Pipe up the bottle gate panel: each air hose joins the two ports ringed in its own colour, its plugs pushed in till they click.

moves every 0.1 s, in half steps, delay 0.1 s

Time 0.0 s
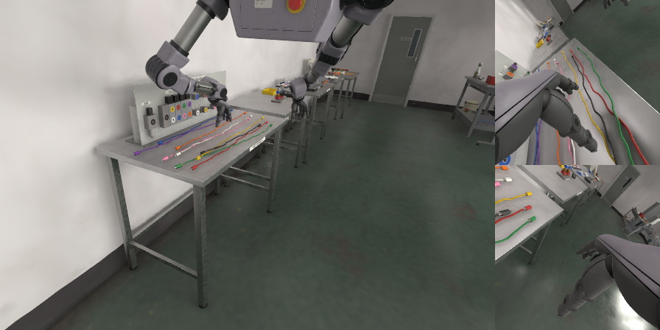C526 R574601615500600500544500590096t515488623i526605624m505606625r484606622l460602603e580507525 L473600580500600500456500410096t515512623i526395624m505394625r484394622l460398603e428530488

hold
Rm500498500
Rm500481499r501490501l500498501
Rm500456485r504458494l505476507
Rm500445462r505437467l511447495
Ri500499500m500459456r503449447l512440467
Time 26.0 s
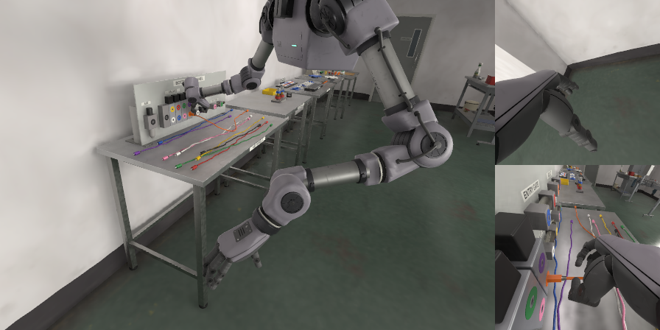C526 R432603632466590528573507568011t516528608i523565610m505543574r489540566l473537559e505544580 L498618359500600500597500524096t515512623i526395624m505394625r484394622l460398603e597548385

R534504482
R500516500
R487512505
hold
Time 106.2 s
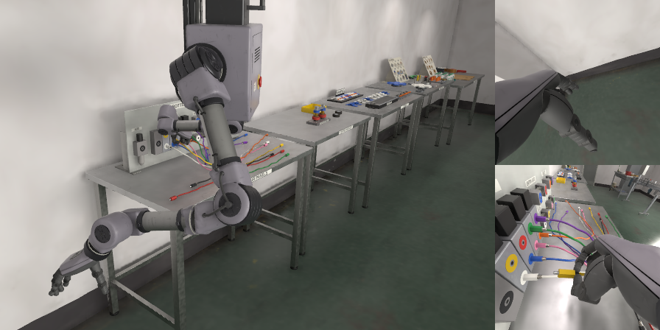C521 R418653729473590534586507550000t514535609i521552610m505544569r488541561l473538555e485606665 L391672476500600500599500485096t515512623i526395624m505394625r484394622l460398603e492602461

R481502532
R491502511
R497502502l500500501
hold
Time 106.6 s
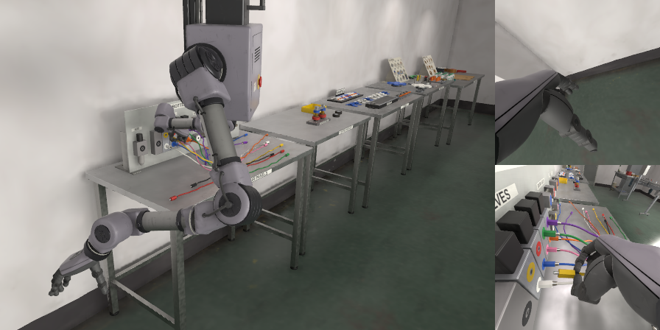C521 R414653736473590534586507550000t514535609i521552610m505544569r488541561l473538555e477605667 L391672476500600500599500485096t515512623i526395624m505394625r484394622l460398603e492602461

Rm500500499r500500499l500501499
R498500501m500500498
R495500506r500500498l500501498
R488500511
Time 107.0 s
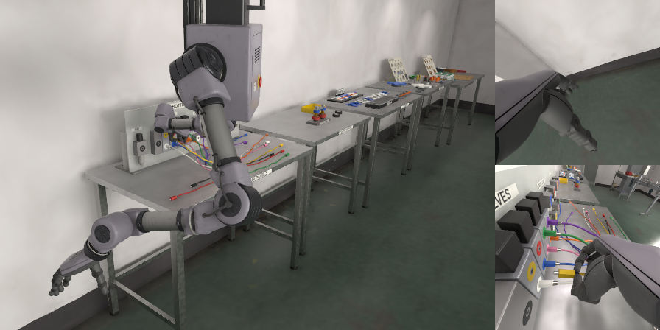C521 R414653736473590534586507550000t514535609i521552610m505544567r488541560l473539554e477605667 L391672476500600500599500485096t515512623i526395624m505394625r484394622l460398603e492602461

R481500518
R474500523
R474498523
R480496516
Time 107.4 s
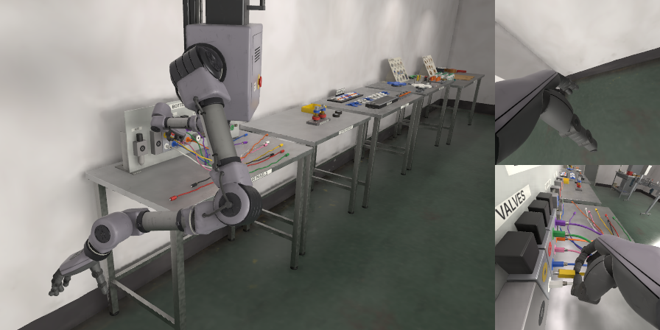C521 R410653740473590534586507550000t514535609i521552610m505544567r488541559l472539553e471604667 L391672476500600500599500485096t515512623i526395624m505394625r484394622l460398603e492602461

R488498511
R492498506
R494490502
R494484499t502505498
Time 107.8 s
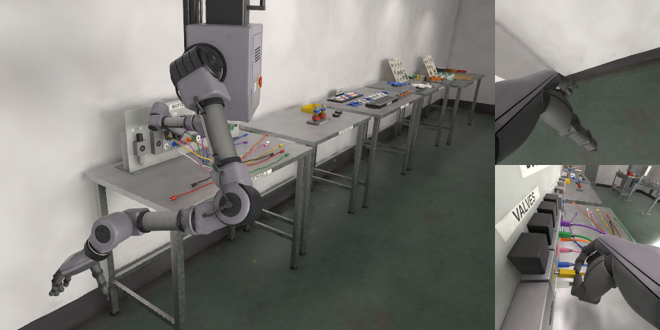C521 R408653742473590534586507550000t514535609i521552610m505544567r488541559l472539553e466604667 L391672476500600500599500485096t515512623i526395624m505394625r484394622l460398603e492602461

R493482500r500500501l500500501
R491482501t502506497i500494496
Rt502507497i499493496
Ri499492496
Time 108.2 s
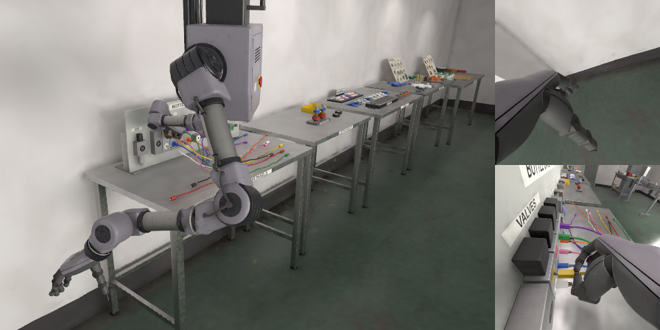C521 R408650741473590534586507550000t514536609i521553610m505544567r488541560l473539554e467603668 L391672476500600500599500485096t515512623i526395624m505394625r484394622l460398603e492602461

R492494503t502508496i499491495l500500499
Rr500500499
R491494504t502509495i499490494m500500499
R486492505
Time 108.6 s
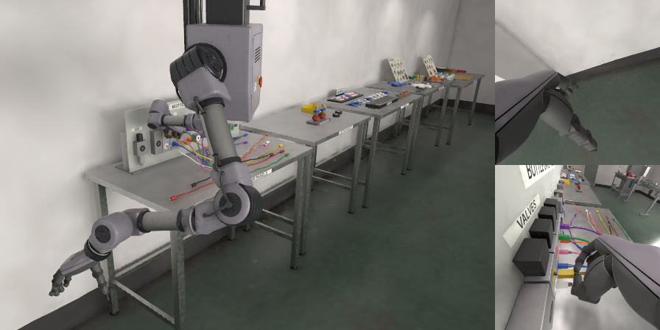C521 R408650741473590534586507550000t514536609i521553610m505544567r488541559l472539554e467603668 L391672476500600500599500485096t515512623i526395624m505394625r484394622l460398603e492602461

R481490508t503511495i499488493m500501498r500501499l500500499
R477488509
R472488512t503512494i499487492m500501498r500501498l500501498
R470488513
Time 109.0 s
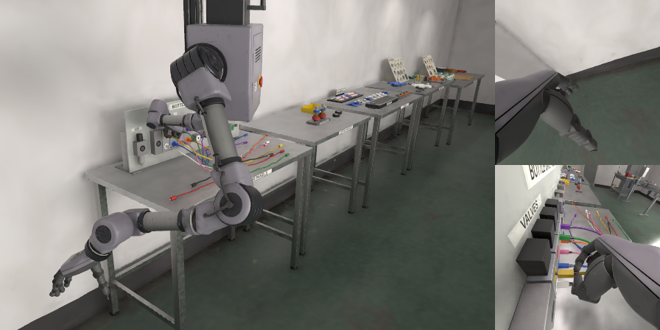C521 R407650741474591534587506549000t514537609i521553610m505545565r488542558l472539553e465603668 L392672475500600500599500485096t515512623i526395624m505394625r484394622l460398603e492602461

R469484514
R465482519
R468486517
R466486518
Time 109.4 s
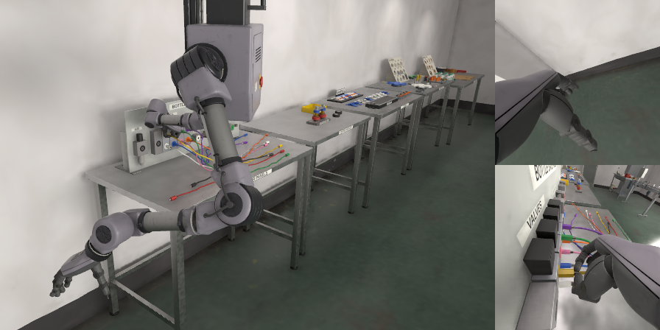C521 R406650742475591534587506549000t514538608i521554610m505545564r488542557l472540551e462602667 L392672475500600499599500485096t515512623i526395624m505394625r484394622l460398603e492602461

R468486517
R479490512
R490494507
R501498502
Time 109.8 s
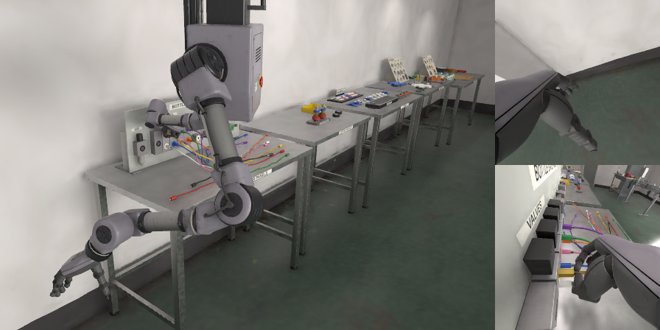C521 R406650742474590534587506549000t514538608i521554610m505545564r488542557l472540551e462603667 L392672475500600500599500485096t515512623i526395624m505394625r484394622l460398603e492602461

R507500500
R506502498
R505502497t503510494m500500499r500501499l500500499
Rt503512494i499487492
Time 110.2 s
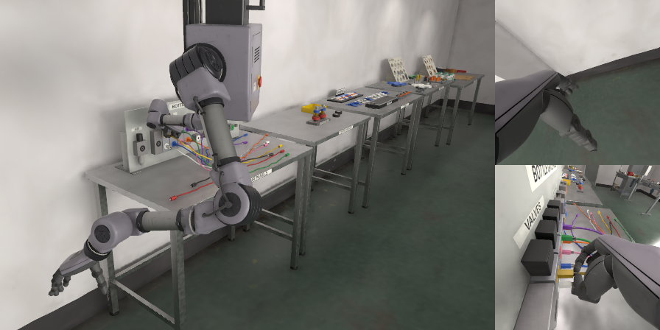C521 R406650742472590534586507550000t514537609i521552610m505545564r488543557l472540551e466603668 L391672476500600500599500485096t515512623i526395624m505394625r484394622l460398603e492602461

Rt503513493i499487491
hold
R503502498t503508495i500493494m500499502r500499502l500499502
Rt502499499i501504498m500499506r500499505l500499504
R502502499t501493501i501512499m500499510r500497508l501497506
R503498498t501492501i501513500m500500509r500499506l501498506
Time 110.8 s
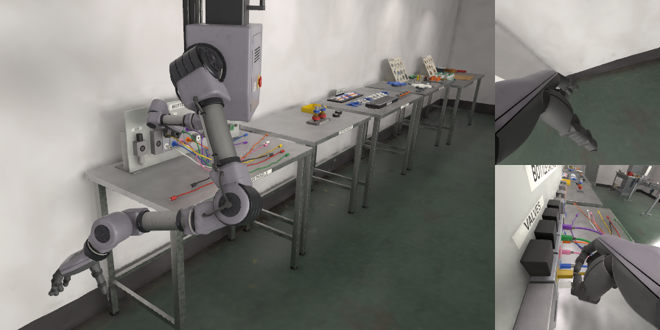C521 R406650742473590534586507550000t515535609i521554609m505544567r488542559l473539553e466603668 L391672476500600500599500485096t515512623i526395624m505394625r484394622l460398603e492602461

R505486494t501493500r500499505l500499505
R511472485t500497499m500500502r500499503
R519466468500496500500i500501500
R527468450500488500500i500499500
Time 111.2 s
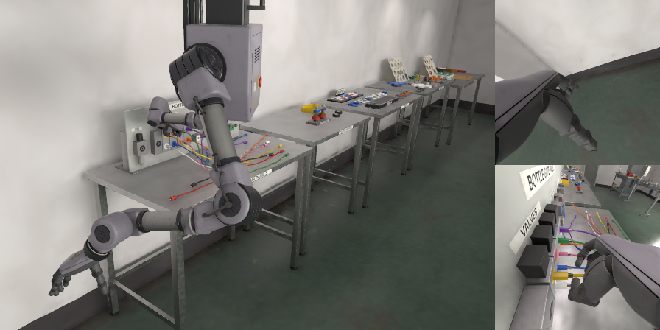C521 R408646739473590534586507551012t516528609i523565610m505544574r489540566l473537559e469603669 L391672476500600500599500485096t515512623i526395624m505394625r484394622l460398603e492602461

R533478424499472498500i500499500
R534488404499458496500t500501500
R532502398499452496500
R527508401499448498500
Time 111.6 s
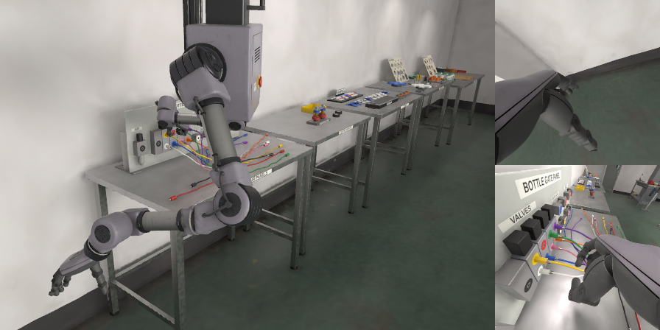C521 R415642722467590528572505569011t515528609i522564610m505544574r489540566l473538559e488604669 L391672476500600500599500485096t515512623i526395624m505394625r484394622l460398603e492602461

R524512404499444498500
R522516408501446497500
R518518410501446497500
R516520414498446497500
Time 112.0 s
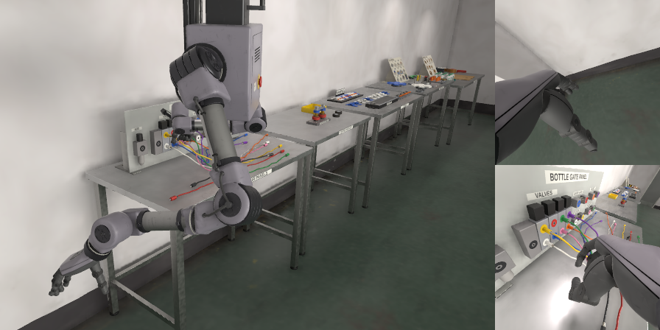C521 R420644701461591514540503592010t515529609i522564610m505544574r489540566l473538559e507604662 L391672476500600500599500485096t515512623i526395624m505394625r484394622l460398603e492602461

R515522419498446497500
R512526419499446498500
R511530420499446498500
R511534420501446497500
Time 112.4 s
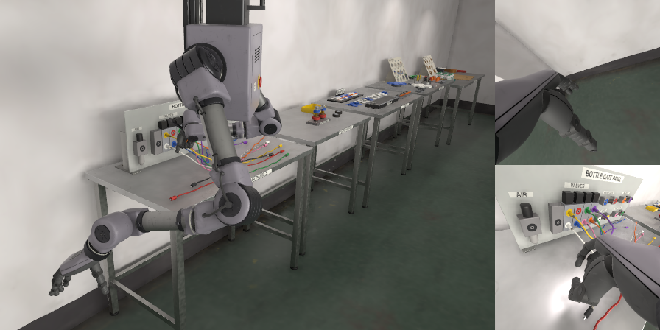C521 R423649683461592498501503600010t515529609i522564610m505544574r489540566l473538559e521603651 L391672476500600500599500485096t515512623i526395624m505394625r484394622l460398603e492602461

R509540421501446497500
R508546419499446498500
R507556418499444498500
R509566421499446498500
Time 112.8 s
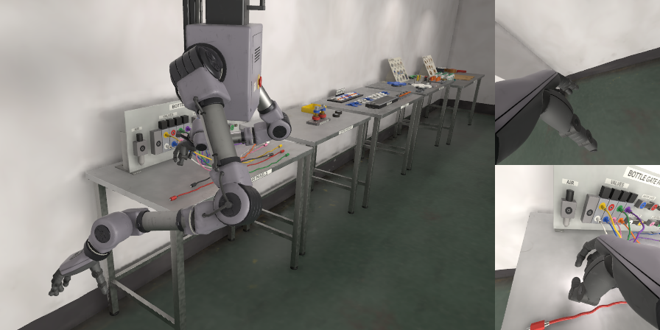C521 R425658665467593483462503592010t515529609i522564610m505544574r489540566l473538559e530603637 L391672476500600500599500485096t515512623i526395624m505394625r484394622l460398603e492602461

R507572432499454498500
R506570445499462498500
R504554463499472498500
R504534481499484498500
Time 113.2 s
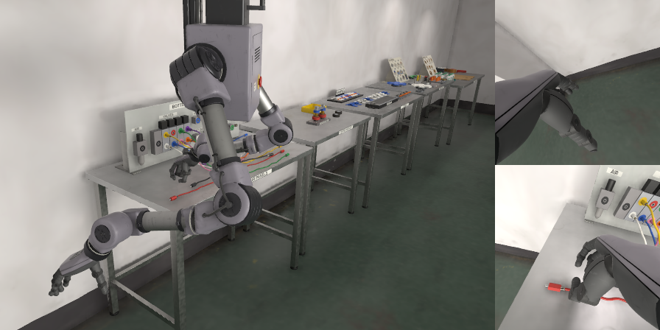C521 R427673651476594474435504576010t515529609i522564610m505544574r489540566l473538559e531605625 L391672476500600500599500485096t515512623i526395624m505394625r484394622l460398603e492602461

R503516493
hold
hold
R498500501
R498502501
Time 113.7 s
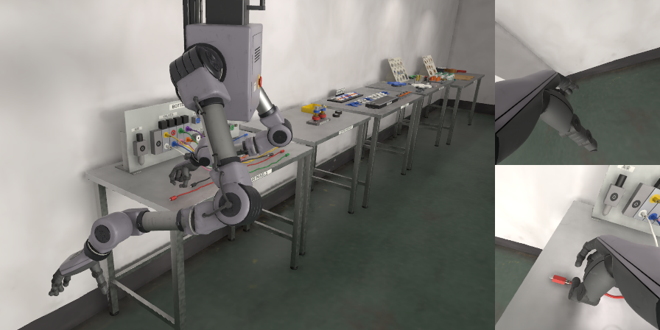C521 R427676649477594473432504573010t515529609i522564610m505544574r489540566l473538559e530605623 L391672476500600500599500485096t515512623i526395624m505394625r484394622l460398603e492602461

R499512498500502500500
R499526496500504500500
R496542491500510500500
R495552489500514500500
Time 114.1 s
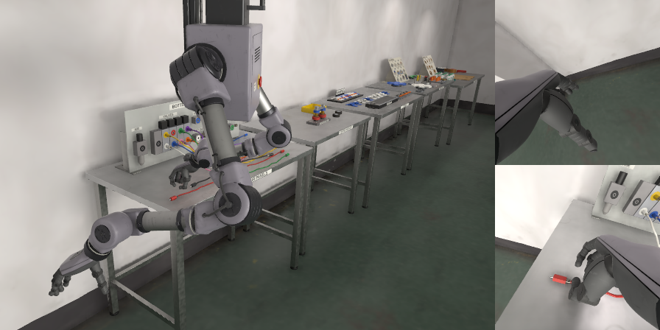C521 R427679649477594473433505574010t515529609i522564610m505544574r489540566l473538559e529606622 L391672476500600500599500485096t515512623i526395624m505394625r484394622l460398603e492602461

R494550492
R497536495
R500518500
hold
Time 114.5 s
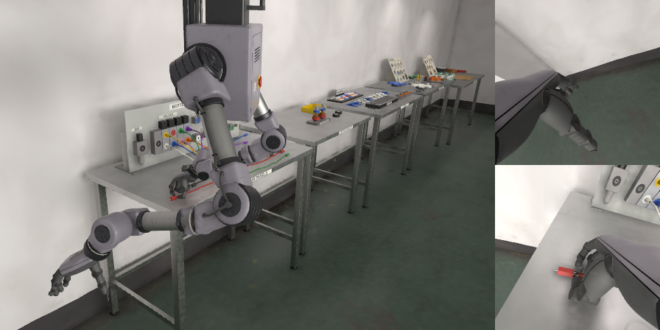C521 R426688647475594475437504578010t515529609i522564610m505544574r489540566l473538559e524610617 L391672476500600500599500485096t515512623i526395624m505394625r484394622l460398603e492602461

R500504500
hold
Ri500499500
Rt500503500i500495500
hold
Rt500503501i500495501
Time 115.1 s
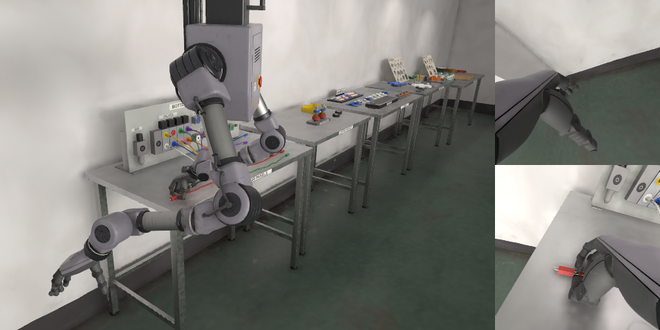C521 R426689647475594475437504578007t516530607i522561609m505544574r489540566l473538559e524610617 L391672476500600500599500485096t515512623i526395624m505394625r484394622l460398603e492602461

Rt499503501i499496500
Ri499495500
Rt499503501i499495500
Rt499503501i499495500
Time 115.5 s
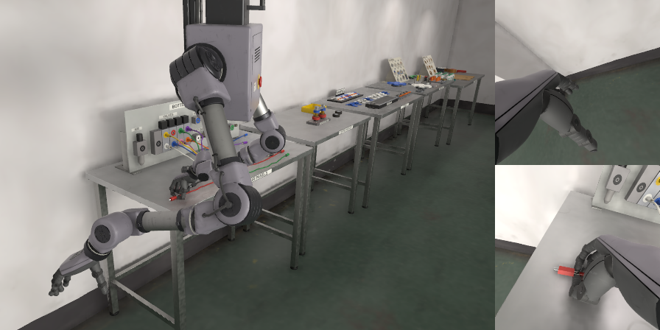C521 R426689647475594475437504578002t516533608i522555609m505544574r489540566l473538559e523610617 L391672476500600500599500485096t515512623i526395624m505394625r484394622l460398603e492602461

Rt499500501i500500501
Rt500502499i500497498m500500499r500500499
Rt500508497i499492495m500500497r500500497l500500498
Rt501512496i499488493
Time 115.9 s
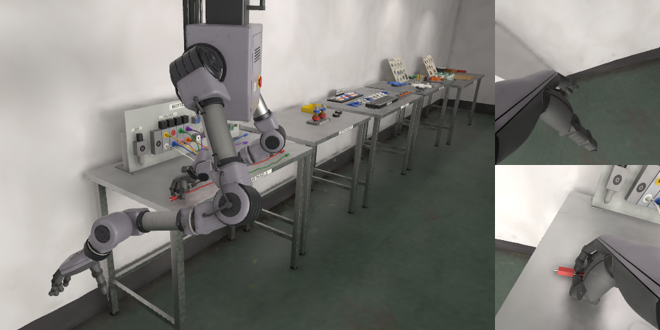C521 R426689647475594475437504578000t516534607i521553609m505544574r489540566l473538559e523610617 L391672476500600500599500485096t515512623i526395624m505394625r484394622l460398603e492602461

Rt501511496m500500497r500500497l500500497
Rm500500497r500500497
R503500501500502500500t502511496m500500497l500500498
R504484502500504500500m500500497r500500497l500500498
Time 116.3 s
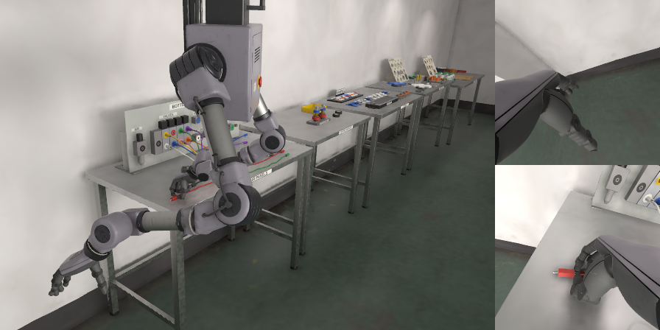C521 R426689647475594475438504578000t515535607i521552609m505544569r489540561l473538556e523610617 L391672476500600500599500485096t515512623i526395624m505394625r484394622l460398603e492602461

R505464504500510500500i499489493m500500497l500500498
R505448511499532503500t501508497i499491495m500500497r500501497l500501498
R506440515499554503500t501505499i499494497m500500497l500501498
R507442522499564503500t501506498i499493496m500500497r500501498l500501498
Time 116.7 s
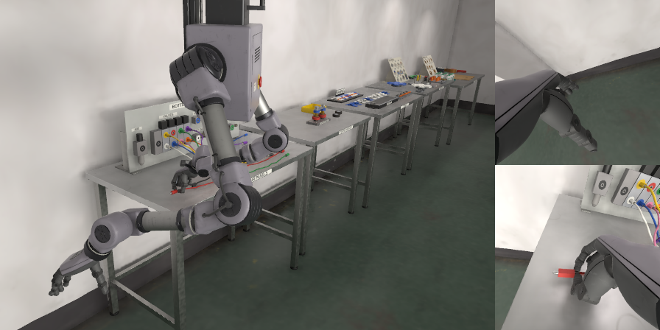C521 R427681649470593479451504587000t515535608i521552610m505544566r488541558l473538554e526608615 L391672476500600500599500485096t515512623i526395624m505394625r484394622l460398603e492602461

R504448527501566504500t502507497i499492495m500501498r500501498l500501498
R501454530501568504500t502509496i499491494m500501498r500501499
R500460532501568504500t502510496i499490494r500501499l500501499
R501464533501568504500t502511495i499489493r500501499l500501499
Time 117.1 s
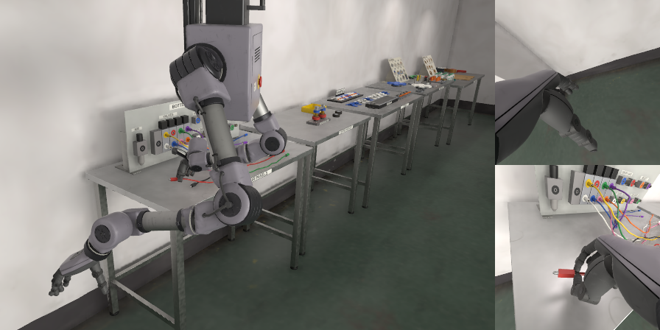C521 R427670656461592496499504600000t514535608i521552610m505545563r488542556l472539551e523609607 L391672476500600500599500485096t515512623i526395624m505394625r484394622l460398603e492602461

R499466534499566503500t503512495i499488492
R499468537499568503500r500501500
R497470541499566503500t502510495i499490493
R497470546499568503500t502507497i499493495m500500501r500500501l500500501
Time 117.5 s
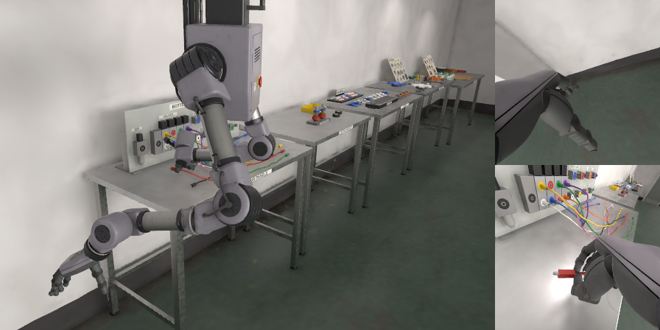C521 R427663664461591515547505588000t514536608i521552610m505545562r488543556l472540551e513614606 L391672476500600500599500485096t515512623i526395624m505394625r484394622l460398603e492602461

R495472549501566502500t502504498i500495497m500499503r500499503l500499502
R496472561501560502500m500499504r500498504l500499503
R496468575498552501500m500499504l500499503
R497464599498532501500
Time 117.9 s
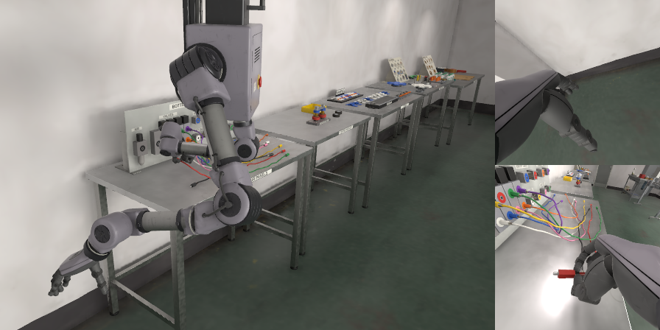C521 R427656676469590532581507559000t514535608i521552610m505544566r488541559l473539553e499619617 L391672476500600500599500485096t515512623i526395624m505394625r484394622l460398603e492602461

R496464614500512500500m500500502r500500502l500499502
R497472623
R496480622m500500501
R496486622m500500501
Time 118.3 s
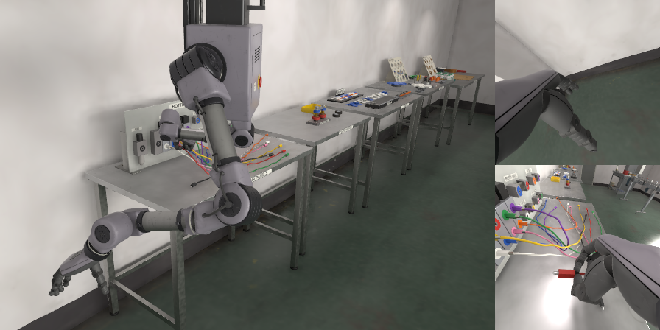C521 R426650701472590534586507550000t514535608i521552610m505544568r488541561l473538555e495615646 L391672476500600500599500485096t515512623i526395624m505394625r484394622l460398603e492602461

R494492623
R493500621
R493508621
R491514608t502506498i499493496
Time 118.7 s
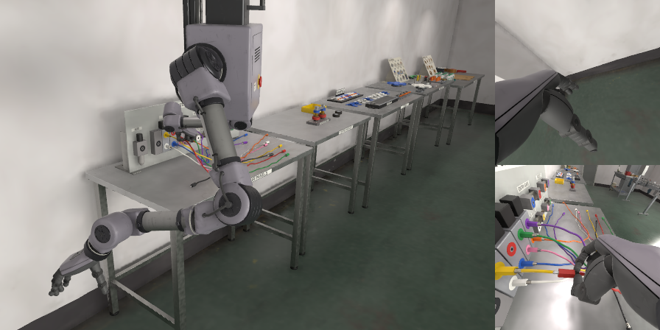C521 R425649728473590534586507550000t514535608i521552610m505544569r488541561l473538555e493603669 L391672476500600500599500485096t515512623i526395624m505394625r484394622l460398603e492602461

R488520588
R487520562t502508497i499492495m500500498r500500499l500501499
R490516536t502505498i500495497m500500499
R495510513
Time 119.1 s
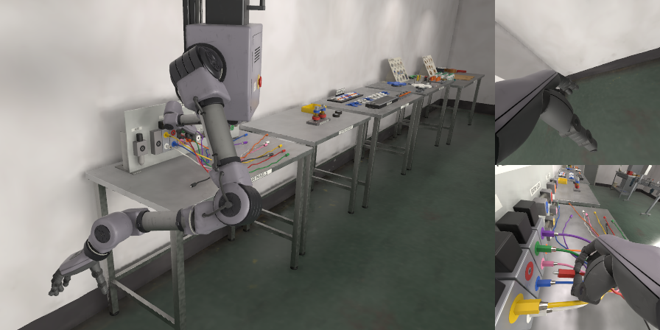C521 R422652745473590534586507550000t514535608i521552610m505544568r488541561l473539555e485599674 L391672476500600500599500485096t515512623i526395624m505394625r484394622l460398603e492602461

Rt502506498i500494496
Ri499493496m500500499r500500499
Rm500501498r500501498l500500498
Rm500500497r500501497
R495500503m500500497l500501498
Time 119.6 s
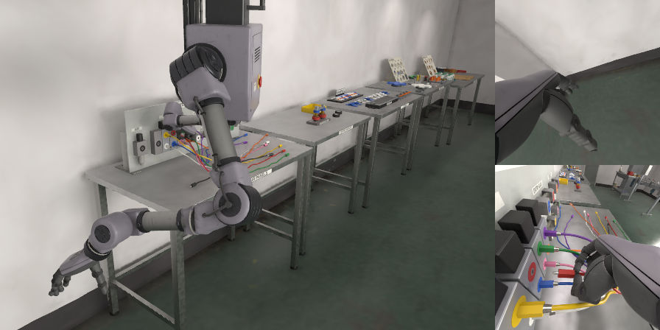C521 R422653746473590534586507551000t514535609i521552611m505544566r488542559l473539553e483600674 L391672476500600500599500485096t515512623i526395624m505394625r484394622l460398603e492602461

R488498508m500500497r500501498l500501498
R480496516
R473496521
R475496520
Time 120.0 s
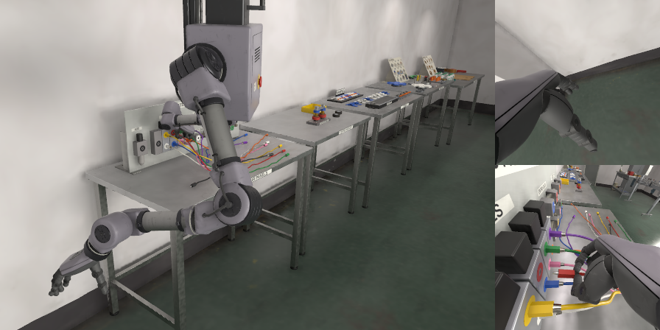C521 R419653748472590534586507551000t514535609i521552611m505544563r488543557l472540551e479600674 L391672476500600500599500485096t515512623i526395624m505394625r484394622l460398603e492602461

R480498514
R490498510i500494497m500501500
R493498505
R496492501t502507497i499493495m500500501l500500501
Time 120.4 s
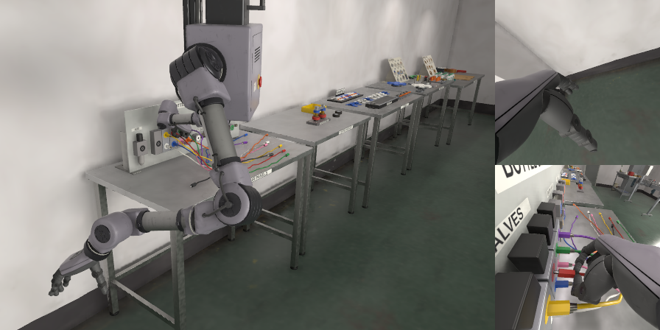C521 R416653751473590534586507551000t514535609i521552611m505545563r488543557l472540551e472600673 L391672476500600500599500485096t515512623i526395624m505394625r484394622l460398603e492602461

R494486499t502508497
R494484502i499492495
R494486502t502509496i499491494
R493490500t503509496i499490493r500499500
